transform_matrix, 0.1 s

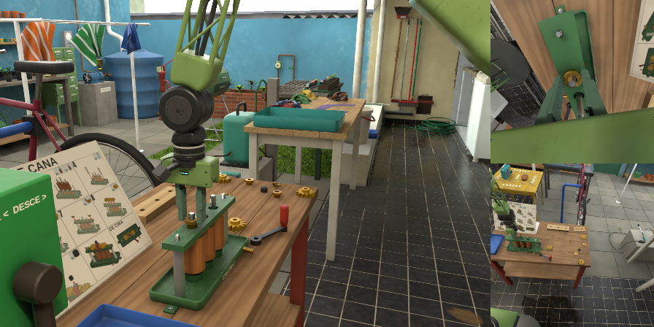R 736 160 147, 0 0 -100, 99 12 0, 31. Base. Camera 263 847 524, 43 -85 -29, -89 -45 0
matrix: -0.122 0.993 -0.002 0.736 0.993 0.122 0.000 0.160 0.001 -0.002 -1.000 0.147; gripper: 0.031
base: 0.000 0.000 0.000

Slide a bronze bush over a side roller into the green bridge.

matrix: -0.122 0.993 -0.002 0.736 0.993 0.122 0.000 0.160 0.000 -0.002 -1.000 0.138; gripper: 0.000
